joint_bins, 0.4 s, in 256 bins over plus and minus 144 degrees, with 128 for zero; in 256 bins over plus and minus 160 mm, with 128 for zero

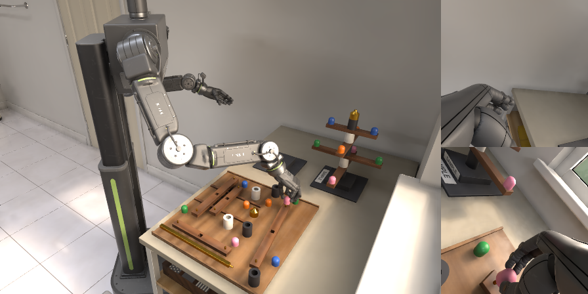R joints 17 34 -27 82 14 -59 45, 540 -319 66, -5 1 -100, 94 -33 -5, 16, tips 13 24 104, 20 53 105, 5 54 105, -9 36 47, -18 35 43. L joints -40 14 13 134 21 -36 76, 370 259 200, 61 -61 -51, -63 -76 15, 81, tips 13 10 103, 18 -89 104, 3 -90 105, -11 -90 102, -24 -88 86. Torso joints 878. Base. Camera 257 -1151 742, 5 87 -49, 100 -6 -1

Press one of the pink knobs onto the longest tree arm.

128 127 128 126 128 129 128 4 128 128 128 128 128 128 128 128 128 128 128 128 128 128 128 128 128 128 128 128 128 128 255 128 128 128 128 128 128 128 128 128 128 128 128 128 128 128 128 128 128 128
